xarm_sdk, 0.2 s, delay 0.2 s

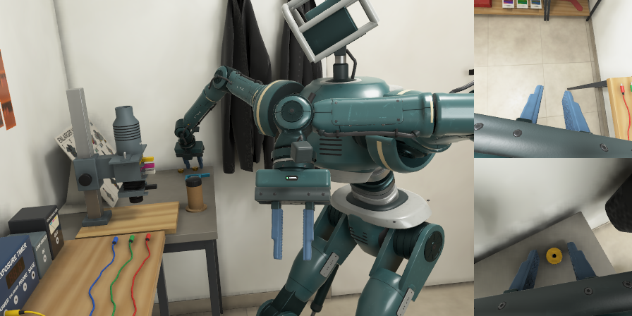R 51 -821 23, -34 -36 -87, -72 69 1, 46. L 497 354 238, 36 35 -87, 70 -71 0, 32. Base. Camera 884 834 562, -51 -81 -27, -83 55 -7
right.set_servo_cartesian([50.7, -821.3, 22.9, 179.6, -29.7, -133.4])
right.set_gripper_position(358)
left.set_servo_cartesian([496.5, 354.3, 238.5, 179.8, -29.7, 44.5])
left.set_gripper_position(245)
base.move(0.0, 0.0, 0.0)

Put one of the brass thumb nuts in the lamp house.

right.set_servo_cartesian([50.7, -821.0, 15.5, 179.6, -29.7, -133.3])
right.set_gripper_position(110)
left.set_servo_cartesian([496.5, 354.2, 238.4, 179.9, -29.9, 44.5])
